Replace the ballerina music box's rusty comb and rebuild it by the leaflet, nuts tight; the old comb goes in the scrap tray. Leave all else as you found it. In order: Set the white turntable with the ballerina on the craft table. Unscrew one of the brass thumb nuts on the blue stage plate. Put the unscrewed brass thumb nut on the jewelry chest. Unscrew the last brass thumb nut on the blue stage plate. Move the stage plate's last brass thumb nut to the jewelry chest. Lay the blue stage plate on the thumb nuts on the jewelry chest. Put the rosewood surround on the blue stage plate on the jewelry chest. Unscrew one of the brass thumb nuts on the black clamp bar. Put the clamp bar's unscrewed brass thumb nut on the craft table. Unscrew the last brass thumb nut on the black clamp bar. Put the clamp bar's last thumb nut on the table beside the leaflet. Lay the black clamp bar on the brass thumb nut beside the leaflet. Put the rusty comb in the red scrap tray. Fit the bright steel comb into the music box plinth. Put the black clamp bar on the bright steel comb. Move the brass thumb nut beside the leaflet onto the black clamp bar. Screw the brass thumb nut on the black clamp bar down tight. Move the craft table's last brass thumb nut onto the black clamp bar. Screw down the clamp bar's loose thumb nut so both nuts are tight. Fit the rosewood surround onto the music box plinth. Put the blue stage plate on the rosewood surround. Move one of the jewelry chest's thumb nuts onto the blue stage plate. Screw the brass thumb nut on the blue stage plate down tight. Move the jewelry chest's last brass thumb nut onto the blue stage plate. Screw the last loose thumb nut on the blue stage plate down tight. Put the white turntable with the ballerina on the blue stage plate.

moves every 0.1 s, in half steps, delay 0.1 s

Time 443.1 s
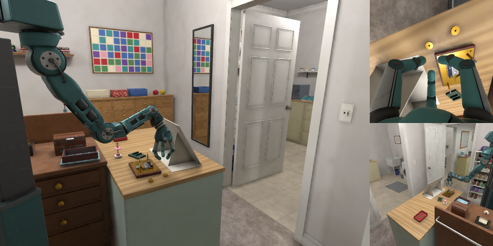C513 R478610521499600500406499535028t500479650i520512650m480511650e416564480

R510554490t500503499i495497499m505497499
R503548497499504498500t500498501i501501502m499501502
R499538498i502501502m497502502
R498528501
R498516501m498501500
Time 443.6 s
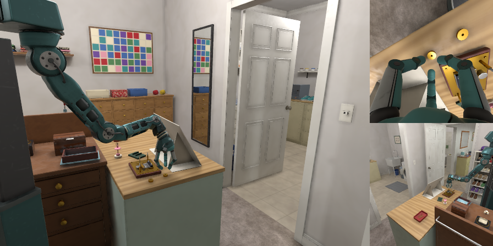C513 R480622518500600500410500543031t500476652i521512652m479512653e417564480

Rt500499500
hold
hold
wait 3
R500514500
R499528498
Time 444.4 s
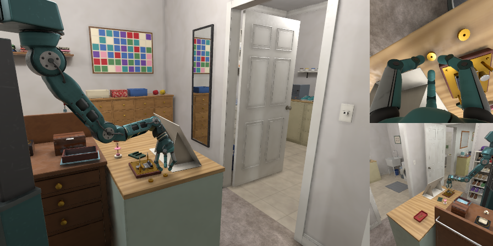C513 R480624519500600500410500543033t500475652i521512653m478513652e417564480

R499534498
R500532500
R500528500
R500520500
R499510498
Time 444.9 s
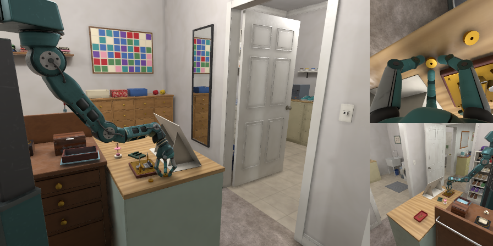C513 R479632518500600500410500543033t500475652i521512653m478513652e417563480

R500502500
hold
Ri501501500
Rt500503500i497498500m502499500
Rt500505500i495497500m504498500
Rt500505500
Rt500505500i495497500m504498500
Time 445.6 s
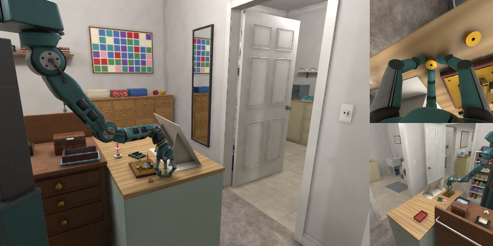C513 R479633518500600500410500543029t500477653i519511653m480512652e417563480

Rt500505500i495497500m504498500
Rt500505500i495497500m504498500
Rt500501499i498499499m501500500
Rt500504498i494497497m505497498
Rt500508496i490494494m509495495
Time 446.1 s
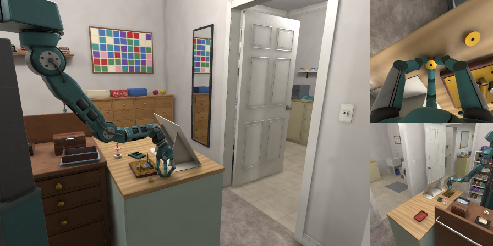C513 R479632518500600500410500543021t500481653i516509654m483510653e417563480

Rt500510496i488493494m511493494
Ri488493494
hold
hold
R500498500
R500492500
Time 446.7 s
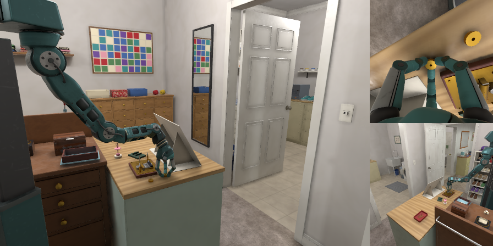C513 R479633518500600500410500543019t500482653i515508652m484509652e417563480

R500488500
R500484500
R500468500
R500448500
R498424501
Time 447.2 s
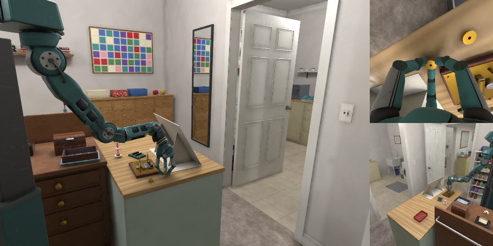C513 R480628518500600500410500543019t500482653i515508652m484509652e417564480

R491412508500494500500
R469426528500478500500
R445454550500464500500
R433480560498458501500
R433498560498456501500
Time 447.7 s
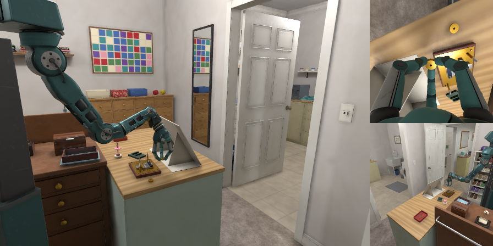C513 R473610524501600500404500529019t500482653i515508652m484509652e413565481

R440506553501460502500
R448506547501466502500
R456504538500472500500i490493494m509494495
R464504532500476500500
R473502524501482502500
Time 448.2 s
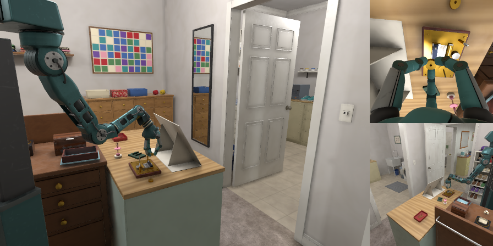C513 R458610538500600499400500495019t500482653i515508652m484509652e406567482

R481502518503488500500
R489500509i490493495m509494496
R497500503500498500500i490493495m509494496
Ri490493495m509494496
Rt500510495i490493494m509493495
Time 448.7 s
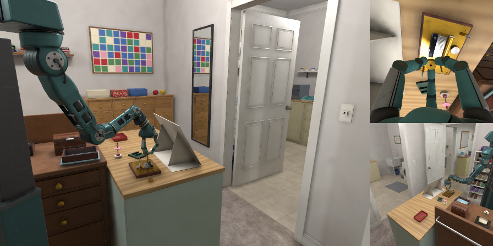C513 R453611542500600500401500485019t500482653i515508652m484509652e404567483

Ri490492494m509493495
Ri490492495m509493495
Rt500509496i490492495m509493495
Ri490492495m509493495
Ri490492494m509493495
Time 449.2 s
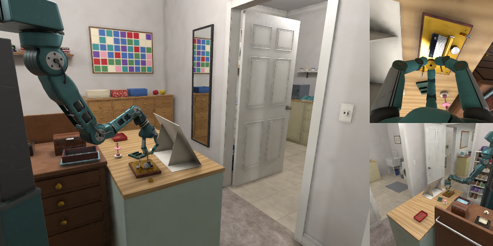C513 R453611542500600500401500485019t500482652i515509653m484509652e404567483

Ri490492494m509493495
R500502500i490492494m509493495
R500514500i490492494m509493495
R499526498i490492494m509493495
R499528498i490492495m509493495
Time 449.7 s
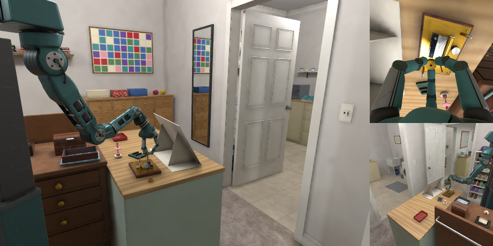C513 R453612542500600500401500485019t500482652i515508652m484509652e404567483

R500524497i490492495m509493495
R500518497i490492495m509493495
R499514498i490492494m509493495
R500512500i490492494m509493495
R500508500i490492494m509493495
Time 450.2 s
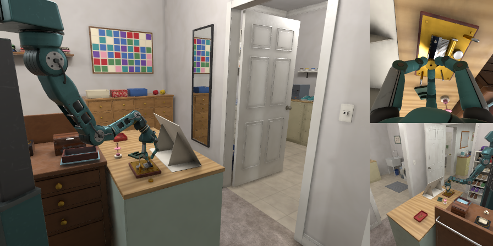C513 R453618541500600500401500485019t500482652i515508653m484509652e403568482

R500506500i490492494m509493495
R500506500i490492494m509493495
R500508500i490492494m509493495
R500508500i491492494m509493495
R500508500i491492494m509493495
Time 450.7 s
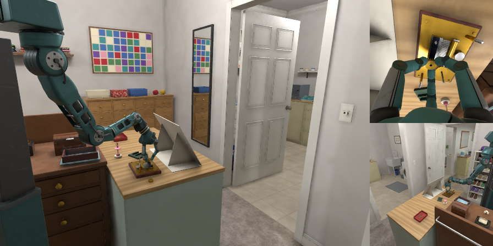C513 R453620541500600500401500485019t500482652i515508653m484509652e403568481

R500506500i491492495m509493495
Ri491492495m509493495
Ri491492495m509493495
Ri491492495m509492495
Ri491492495m509492495
Ri491492495m509492495
Ri491492495m509492495
Rt500507497i493494496m507494496
R502502499t500502499i498498499m502498499
R502504499t500499500i501500500m499500500
R502502499t500499500i501501500
Rt500498500i502501500m499501500
R500498500t500498500i502501500m498501500
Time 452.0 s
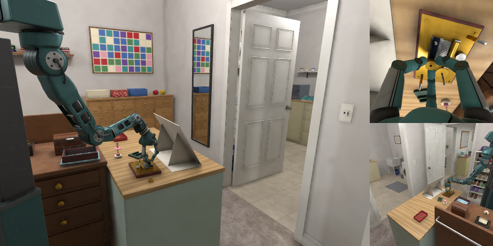C513 R453622541500600500401500485022t500481653i516509653m482510652e403568481

R500496500t500495500i506503500m496503500
R500496503m495503500
R501496502m497502500
R510496502
R521498504t500499500
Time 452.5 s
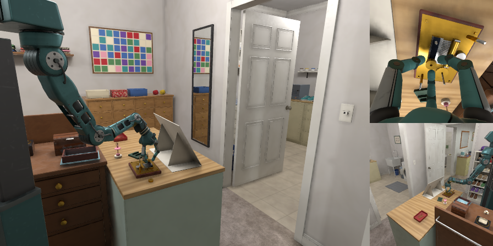C513 R453621541500600500401500485033t500476653i521512653m478513653e403568482

R531500506
R529500507
R500500513
R467500516
R450498520
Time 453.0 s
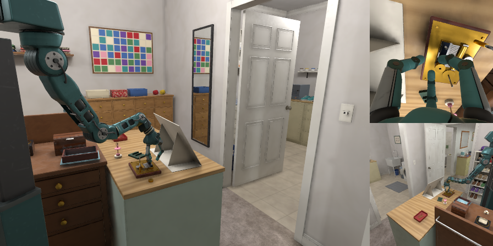C513 R458621543500600500401500485034t500475653i522513653m478513653e406566484

R450498517
R471500493i495497498
R494502464i498499499
R507500448
R512502444t500503499
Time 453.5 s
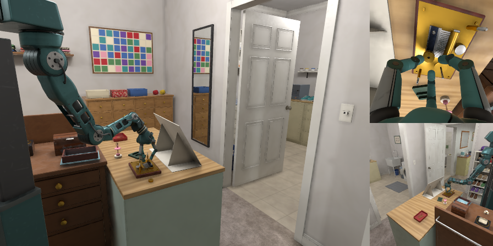C513 R450621543501600501401501485036t500472653i522513652m478513653e402568482

R520502474t500505498
R533500512t500502499
R540500534
R541500539500500500500m503498499
R512500531m506497498
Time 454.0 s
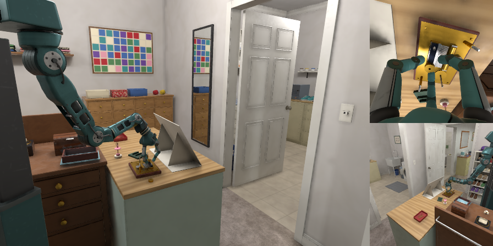C513 R456621540500600500401500485037t500475652i522513652m473515654e404568481

R475500520m503498499
R450498517m501500500
R442498521i498499500
R463498517i496497499
hold
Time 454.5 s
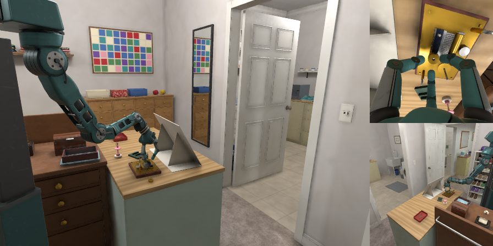C513 R451621546500600501401500485035t500475652i524514653m478512652e403566485

hold
hold
hold
hold
R496500501
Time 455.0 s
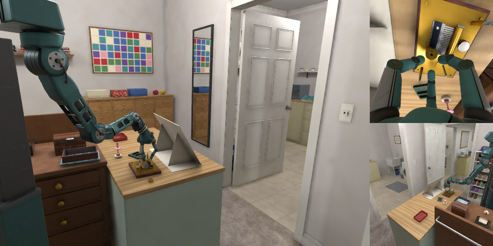C513 R450621547499600500401500485033t500475652i522512652m478513652e403567485

hold
R500500500
hold
hold
hold
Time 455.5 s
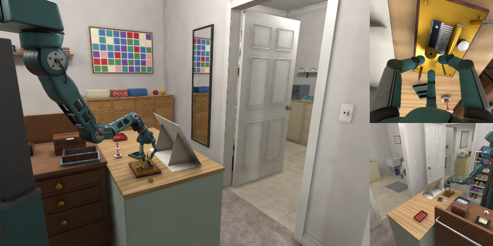C513 R449621547500600500401500485033t500475652i522512652m478513652e402567485

R501500479
R506500457
R508500447
R509504444t500503500
R520504474t500505499
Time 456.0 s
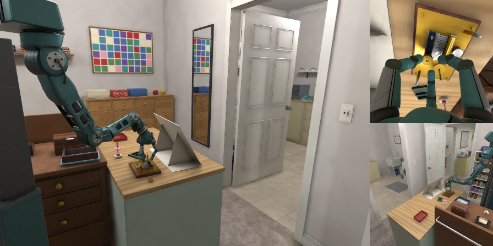C513 R451620540500600501401500485036t500471653i522512652m478513652e401569479

R533500512t500502500
R540500534
R541500539
R512500531m505497499
R476500522
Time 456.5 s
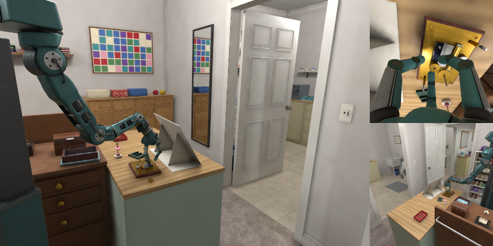C513 R458621542499600500401499485035t500475653i522512652m476514653e406567483

R451498516m501500500
R444498517
R465500495
R494502467
R508502447
